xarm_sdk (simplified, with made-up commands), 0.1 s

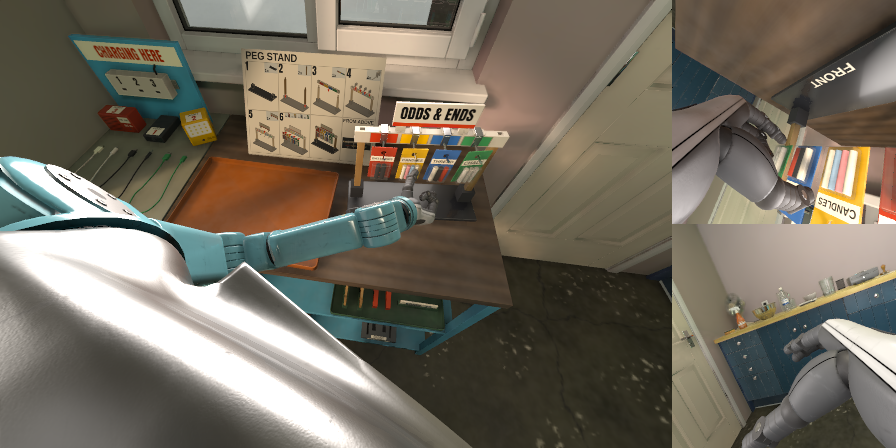R 233 -493 100, 93 16 -34, 25 -93 25, 96, tips 15 -12 123, 21 106 124, 4 106 125. L 558 140 156, 95 30 2, -23 69 68, 40, tips 14 -9 124, 15 -85 126, 6 -43 74. Base. Head 38 55. Camera 108 44 603, 45 35 -82, 62 -79 0
right.set_servo_cartesian([232.5, -493.1, 100.4, 143.0, -65.0, 49.4])
right.set_gripper_position(850)
right.move_thumb(15.0, -12.0, 123.1)
right.move_index(21.2, 105.6, 124.3)
right.move_middle(4.0, 106.3, 125.3)
left.set_servo_cartesian([557.7, 140.2, 156.2, 88.3, 46.9, 106.1])
left.set_gripper_position(357)
left.move_thumb(14.5, -8.7, 124.2)
left.move_index(14.7, -84.7, 125.5)
left.move_middle(6.3, -43.4, 74.1)
base.move(0.0, 0.0, 0.0)
head.move(38.0, 55.4)

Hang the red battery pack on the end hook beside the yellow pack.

right.set_servo_cartesian([232.3, -493.1, 100.4, 143.0, -65.0, 49.4])
left.set_servo_cartesian([569.4, 121.3, 154.3, 87.2, 37.7, 101.3])
left.set_gripper_position(359)
left.move_thumb(14.6, -8.3, 124.2)
left.move_index(14.7, -84.4, 125.5)
left.move_middle(6.3, -43.4, 74.3)
base.move(0.0, 0.2, 0.0)
head.move(37.9, 55.4)
